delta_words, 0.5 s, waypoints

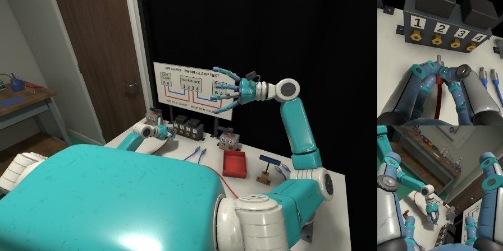R 85 269 608, -97 7 23, 23 14 96, 126, tips 0 -73 123, 72 0 123, 0 72 123, -72 0 123. L -116 641 884, 59 55 60, 62 -78 10, 4, tips 0 1 119, 6 0 122, 0 -16 121, -14 0 122. Base. Camera 719, -2 55 83, 100 4 0

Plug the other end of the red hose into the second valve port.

R right 0 L right 16 down 28 away 27 ccw 1 close 4t500475476i461500454m500539464r539500461 B500500500
